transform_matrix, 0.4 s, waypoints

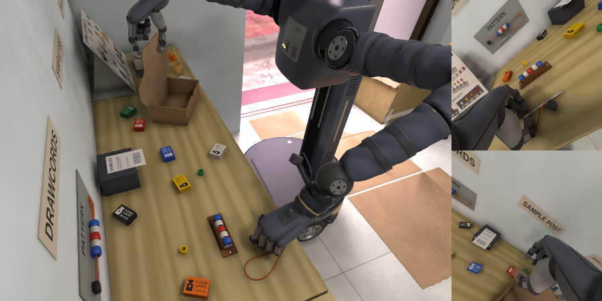R 588 86 300, 0 0 -100, 100 0 0, 21, tips 15 22 124, 15 72 125, 6 44 75, -10 40 66, -21 39 59. L 413 538 -3, 7 1 -100, -99 -9 -7, 5, tips 17 -32 106, 18 -62 108, 7 -43 74, -10 -40 66, -21 -39 60. Base. Camera 625 849 628, -23 -70 -68, -95 30 1
right matrix: 0.001 1.000 0.000 0.588 1.000 -0.001 -0.001 0.086 -0.001 0.000 -1.000 0.300; gripper: 0.021; thumb: 0.015 0.022 0.124; index: 0.015 0.072 0.125; middle: 0.006 0.044 0.075; ring: -0.010 0.040 0.066; little: -0.021 0.039 0.059
left matrix: 0.095 -0.993 0.069 0.413 -0.996 -0.094 0.008 0.538 -0.001 -0.069 -0.998 -0.003; gripper: 0.005; thumb: 0.017 -0.032 0.106; index: 0.018 -0.062 0.108; middle: 0.007 -0.043 0.074; ring: -0.010 -0.040 0.066; little: -0.021 -0.039 0.060
base: 0.000 0.000 0.000

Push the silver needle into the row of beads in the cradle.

right matrix: 0.001 1.000 0.000 0.588 1.000 -0.001 -0.001 0.087 -0.001 0.000 -1.000 0.299; middle: 0.007 0.044 0.074
left matrix: 0.095 -0.993 0.068 0.413 -0.996 -0.094 0.009 0.538 -0.002 -0.068 -0.998 -0.007; gripper: 0.004; thumb: 0.017 -0.034 0.106; index: 0.018 -0.059 0.108; middle: 0.007 -0.044 0.074; little: -0.021 -0.039 0.059
